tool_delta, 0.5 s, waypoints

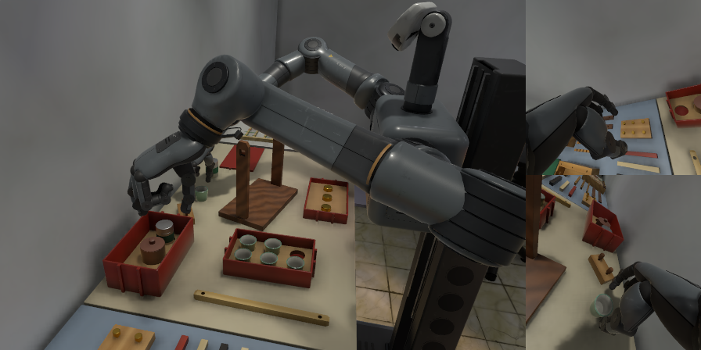R -176 576 1047, 0 100 0, -65 0 -76, 34, tips 17 11 123, 27 81 125, 6 43 74, -13 40 67. L -145 331 515, 0 100 0, 96 0 29, 32, tips 16 -13 124, 26 -79 125, 6 -44 75, -13 -40 67. Base. Camera 636, 2 46 89, 100 -4 0

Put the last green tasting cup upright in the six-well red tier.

R500499519501501499488t500507500i499493500m500500500r500500499 L500500500500500500499t500500500i500500500m500500500r500500500 B500500500
